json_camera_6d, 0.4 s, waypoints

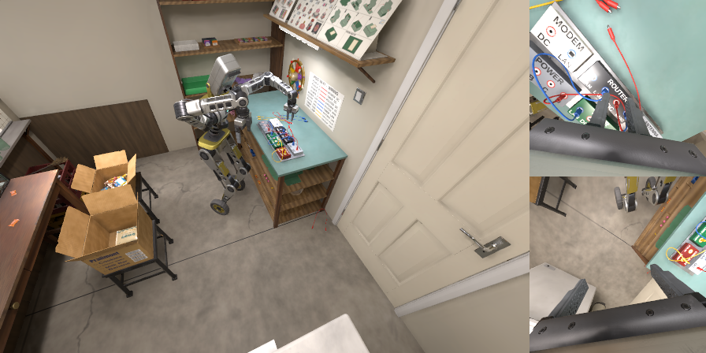R -116 -233 1151, -2 68 73, 39 -67 63, 110. L 207 -475 1691, -1 66 75, 86 38 -33, 29. Base. Camera 1882, 2 -68 -73
{"right": {"position": [-0.116, -0.233, 1.151], "rotation": [-0.921, -0.300, 0.250, 0.390, -0.671, 0.630], "gripper": 0.110}, "left": {"position": [0.207, -0.475, 1.691], "rotation": [0.505, -0.642, 0.577, 0.863, 0.382, -0.329], "gripper": 0.029}, "base": [0.000, 0.000, 0.000]}

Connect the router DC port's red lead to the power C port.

{"right": {"position": [-0.115, -0.233, 1.151], "rotation": [-0.920, -0.300, 0.250, 0.390, -0.671, 0.631], "gripper": 0.110}, "left": {"position": [0.222, -0.527, 1.745], "rotation": [0.174, -0.921, 0.349, 0.984, 0.148, -0.100], "gripper": 0.029}, "base": [0.000, 0.000, 0.000]}
